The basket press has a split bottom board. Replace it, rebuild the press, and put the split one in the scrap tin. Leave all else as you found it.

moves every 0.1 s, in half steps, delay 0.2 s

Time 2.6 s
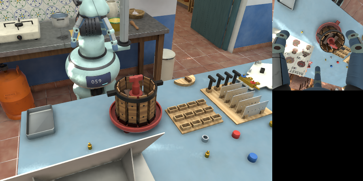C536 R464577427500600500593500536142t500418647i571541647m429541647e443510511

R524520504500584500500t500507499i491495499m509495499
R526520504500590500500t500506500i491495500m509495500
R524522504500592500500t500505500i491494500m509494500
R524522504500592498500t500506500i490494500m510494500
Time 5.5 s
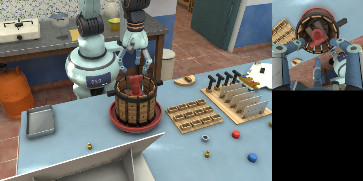C536 R497606432500600500424500565070t500457646i537522647m463522647e453514502

R507548502500498500500
R506564500
R502570500t500506500i495497500m505497500
R500568500t500503500i496497500m504497500
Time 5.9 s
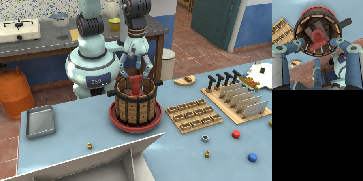C536 R498613433500600500423500564070t500457646i537522647m463522647e455515501

R500562500t500515497i482489495m518489495
R500554500t500505500i496497500m504497500
R500546500t500504501i497498501m503498501
R500526500t500500501i499500501m501500501
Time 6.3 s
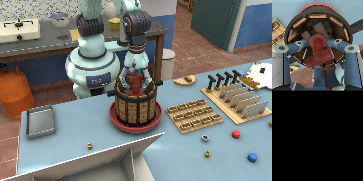C536 R498627433500600500423500564049t500466645i527516645m473516645e458518496

Rt500515496i481489493m519489493
Rt500501500i499500500m501500500
Rt500508498i491495497m509495497
Rt500513495i482490491m517491492
